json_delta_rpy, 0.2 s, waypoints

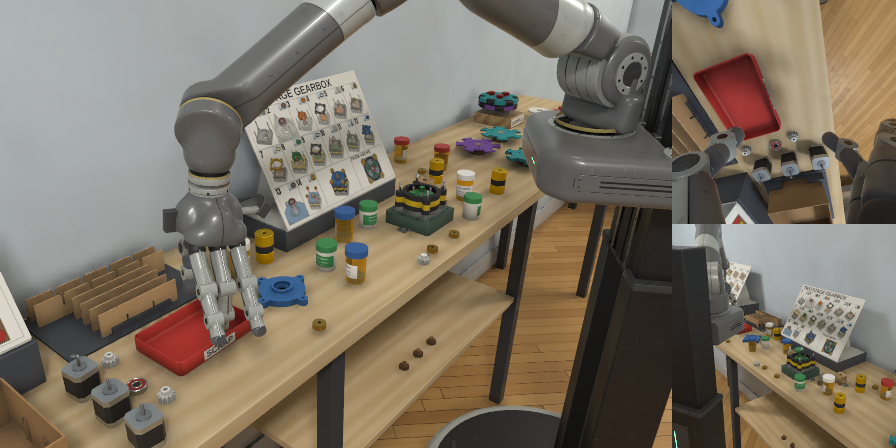R 668 368 135, 7 9 -99, -65 76 2, 106, tips 0 -66 176, 30 122 159, 0 63 179, -30 124 158. Base. Camera 363 1117 647, 13 -89 -44, -99 -15 1

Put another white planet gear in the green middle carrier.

{"arm": {"position": {"x": 25.0, "y": 46.4, "z": -13.0}, "rotation": {"roll": 0.4, "pitch": -1.5, "yaw": 4.6}, "thumb": {"thumb_x": 0.0, "thumb_y": 0.4, "thumb_z": -0.7}, "index": {"index_x": 0.0, "index_y": 3.0, "index_z": -2.9}, "middle": {"middle_x": 0.0, "middle_y": 0.4, "middle_z": 0.0}, "ring": {"ring_x": 0.0, "ring_y": 1.5, "ring_z": -0.6}}}
